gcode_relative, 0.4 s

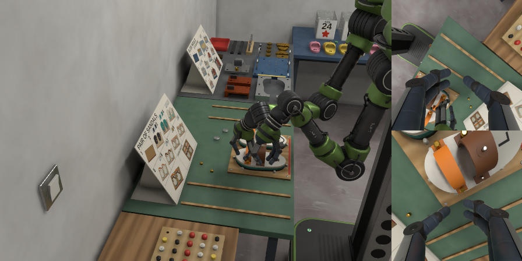R 531 105 100, -1 0 -100, -91 41 1, 23, tips 0 -20 146, 12 20 146, -12 19 147. L 436 300 230, 0 0 -100, 86 51 0, 23, tips 0 20 145, 12 -19 147, -12 -19 146. Base. Camera 452 1485 1139, 16 -81 -56, -98 -20 0

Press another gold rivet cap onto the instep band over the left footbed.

T1 G91 G1 X77.2 Y18.4 Z-35.7 A0.0 B-0.3 C24.4 S22.9
